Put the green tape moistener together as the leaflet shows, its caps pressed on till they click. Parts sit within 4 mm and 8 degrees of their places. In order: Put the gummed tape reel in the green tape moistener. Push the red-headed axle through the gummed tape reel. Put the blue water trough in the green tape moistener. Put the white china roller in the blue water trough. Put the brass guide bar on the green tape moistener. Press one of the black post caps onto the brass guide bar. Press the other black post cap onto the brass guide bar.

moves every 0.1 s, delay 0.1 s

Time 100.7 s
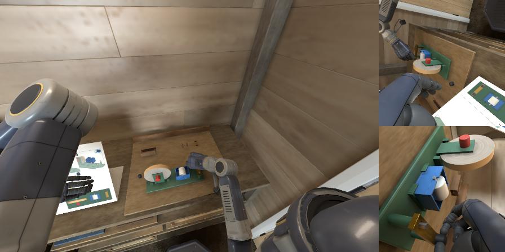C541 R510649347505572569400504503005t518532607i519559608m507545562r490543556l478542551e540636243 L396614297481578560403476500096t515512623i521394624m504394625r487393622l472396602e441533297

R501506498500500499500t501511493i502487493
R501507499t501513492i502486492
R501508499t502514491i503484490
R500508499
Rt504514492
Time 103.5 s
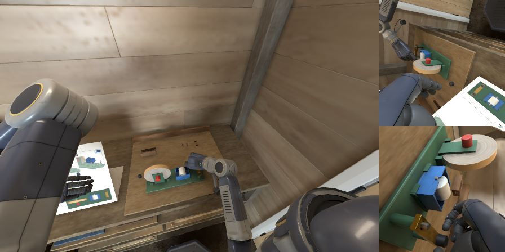C541 R510650347506572569400505503016t517525607i518568608m507544570r490541560l479540555e540636243 L396614297481578560403476500096t515512623i521394624m504394625r487393622l472396602e441533297

Rr500500504l500500502
Rm500500502
Rr500500502
Rl500500502
Rr500500501
hold
R501500499l501499501
hold
R501500499501500500500
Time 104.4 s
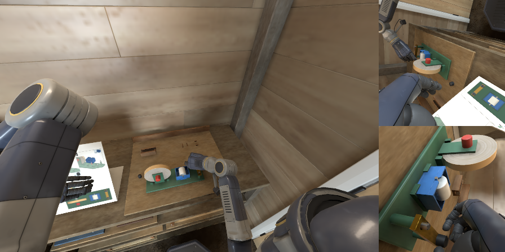C541 R510650347506572569400505503015t517526606i517568608m507543574r490540566l479539560e540636243 L396614297481578560403476500096t515512623i521394624m504394625r487393622l472396602e441533297

hold
hold
hold
R501483499
R500468499
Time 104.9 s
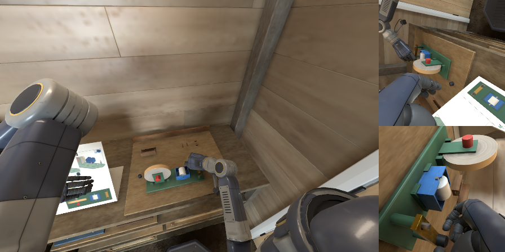C541 R510649347506571570400505503015t517526606i517568608m507543574r490540566l479539560e539635242 L396614297481578560403476500096t515512623i521394624m504394625r487393622l472396602e441533297

R494464497498502501500e573500542
R485464495497504502500e562492552
R473465495497506502500t500498500i500501500
R462473494496509503500
R453481492496512504500
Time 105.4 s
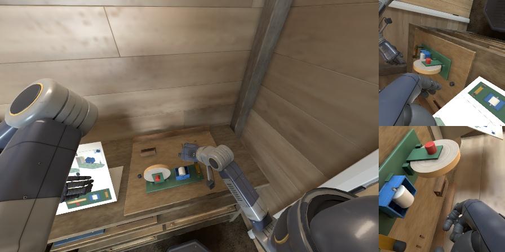C541 R501630345510574566401504510016t517525606i517569608m507543574r490540566l479539560e568633266 L396614297481578560403476500096t515512623i521394624m504394625r487393622l472396602e440533297

R449488490495513504500
R448492489494513504500
R448495489494513504500
R448496489495512504500
R448496489494512504500
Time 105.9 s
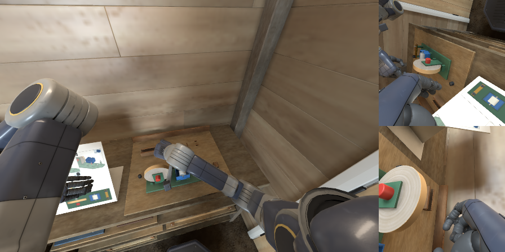C541 R474625340520582554406500535017t517524606i517569608m507543574r490540566l479539560e555625293 L396614297481578560403476500096t515512623i521394624m504394625r487393622l472396602e441533297

R448497490494513504500e450477521
R448500490495513504500e451477514
R451508490495512504500
R458521491495510504500
R467533493496508503500
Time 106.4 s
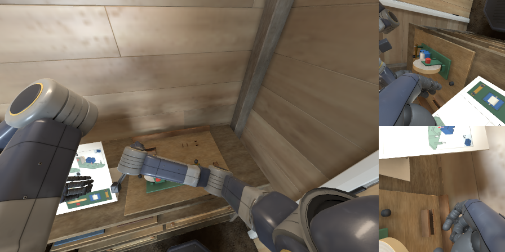C541 R446627335526588539417500556017t517524606i517569608m507543574r490540566l479539560e528613303 L396614297481578560403476500096t515512623i521394624m504394625r487393622l472396602e441533297

R477543495498505502500
R486547496498503502500
R493546497
R498539499500501501500
R500530499
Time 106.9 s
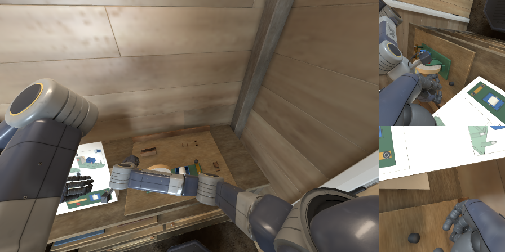C541 R436650333527590533423500563017t517524606i517569608m507543574r490540566l479539560e520615297 L396614297481578560403476500096t515512623i521394624m504394625r487393622l472396602e441533297

R501520499
R502509499
hold
hold
hold
hold
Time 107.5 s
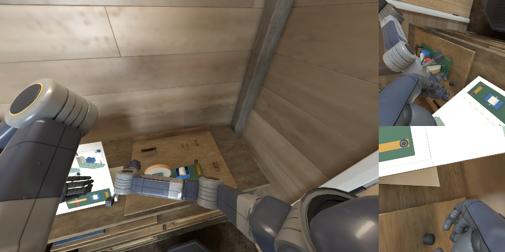C541 R435658333527590533423500563017t517524606i517569608m507543574r490540566l479539560e521617294 L396614297481578560403476500096t515512623i521394624m504394625r487393622l472396602e441533297

R501507499
R501514499499499500500
R501514499
R501511500
R501506499
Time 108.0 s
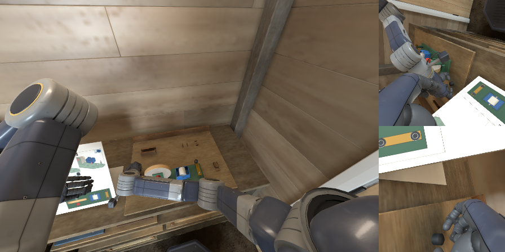C541 R435663333527591532422501563017t517524606i517569608m507543574r490540566l479539560e521618294 L396614297481578560403476500096t515512623i521394624m504394625r487393622l472396602e441533297

hold
hold
Rt500504500i500496500
Rt500505500i500495500
Ri501495500
Rt500503500i501495500
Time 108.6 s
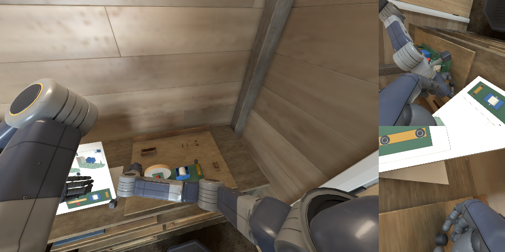C541 R435664333527591532422500563013t517527607i517566608m507543574r490540566l479539560e521618293 L396614297481578560403476500096t515512623i521394624m504394625r487393622l472396602e441533297

Ri501495500
Rt500502500i500495500
Rt500502500i500495500
Rt500503500i500495500
Rt500502498i500497498
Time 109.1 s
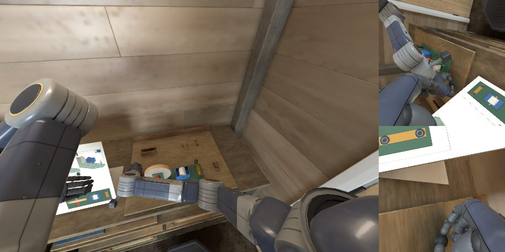C541 R435664333527591532422500563006t517530607i518560608m507543574r490540566l479539560e521618293 L396614297481578560403476500096t515512623i521394624m504394625r487393622l472396602e441533297

Rt501507496i502493495m500500498r500500497l500500498
Rt502512494i503488492m500500497
Rt501513493i503486491m500500497r500500497l501500497
Rt500513494i502486492m500500497r500500497l501501497
Rt500511495i500488493m500500497r500500497
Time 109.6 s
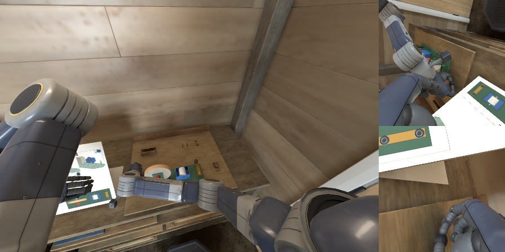C541 R435664333527591532422500563004t519532606i520559608m507543571r490540563l479539558e521618293 L396614297481578560403476500096t515512623i521394624m504394625r487393622l472396602e441533297

Rt499506497i501491496m500500497r500500497l500500498
Rm500500497r500500497l500500498
Ri502491495m500500497l500500498
Rm500500497r500501497l500501498
hold
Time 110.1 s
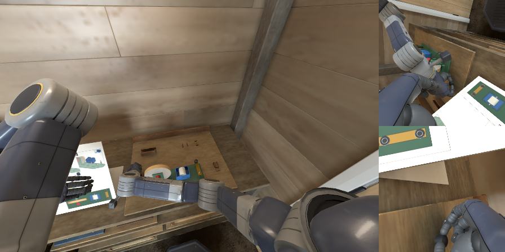C541 R435664333527591532422500563004t518532607i518559609m507543567r491540559l479540554e521618293 L396614297481578560403476500096t515512623i521394624m504394625r487393622l472396602e441533297

R501494500m500501498l500501498e500497504
R501484499m500501498r499501499e500495506
R502471499
R502460499
R504453499500499500500m500501499r500501499l500501499
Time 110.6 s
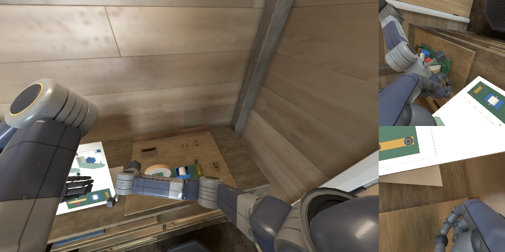C541 R436657333526591533422500563005t518532607i519559609m507544563r490541557l478541551e521617295 L396614297481578560403476500096t515512623i521394624m504394625r487393622l472396602e441533297

R507449499500498500500t500507496i501490494
R513449500500498500500t500509495i502488493r500502499
R518450499500496500500t501511494i503487492e506490514
R527456499500494500500t501512494i503485491
R538466498500491500500t501514493i502484490
